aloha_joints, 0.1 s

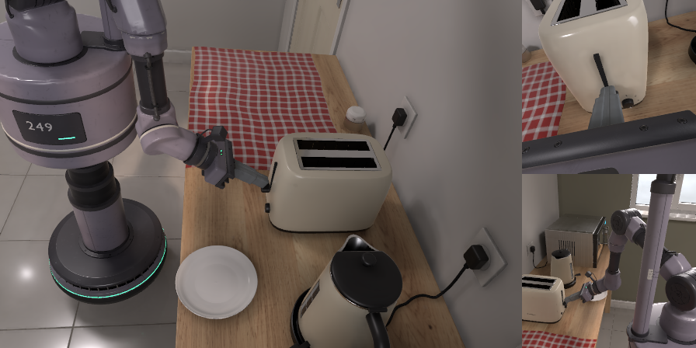R joints -44 61 114 113 64 -13, 300 489 103, -1 85 -53, 100 2 0, 0. Torso joints 218. Camera 926 351 764, -69 15 -71, 9 99 12
[-0.772, 1.068, 1.984, 1.978, 1.122, -0.224, 0.00, 0.218]

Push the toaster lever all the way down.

[-0.771, 1.060, 1.992, 1.978, 1.118, -0.221, 0.00, 0.218]
